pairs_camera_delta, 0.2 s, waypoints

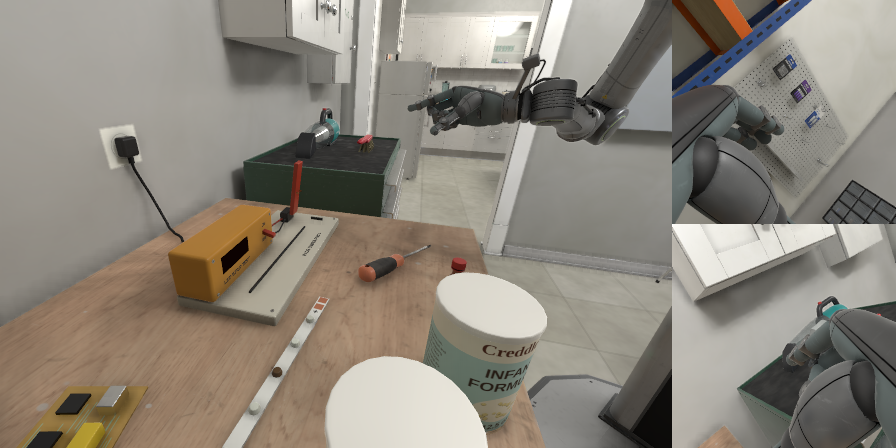R 201 -243 705, -93 36 9, -18 -64 75, 81, tips 18 -13 147, 19 119 149, 7 52 94, -12 48 81, -25 45 79. L 481 137 -125, -98 -20 -3, -3 0 100, 114, tips 18 13 147, 25 -124 148, 5 -124 149, -15 -125 145, -33 -123 122. Camera 315, 3 -91 -42

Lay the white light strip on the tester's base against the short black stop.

R: position x=+0 y=+0 z=+0 rotation rx=+0.0 ry=-0.1 rz=+0.1 grip=+1 thumb thumb_x=+0 thumb_y=+0 thumb_z=+0 index index_x=-1 index_y=+1 index_z=+0 middle middle_x=+0 middle_y=+0 middle_z=-6 ring ring_x=+0 ring_y=+0 ring_z=-2 little little_x=+0 little_y=+1 little_z=-7 | L: position x=+0 y=+0 z=-1 rotation rx=+0.0 ry=+0.0 rz=+0.1
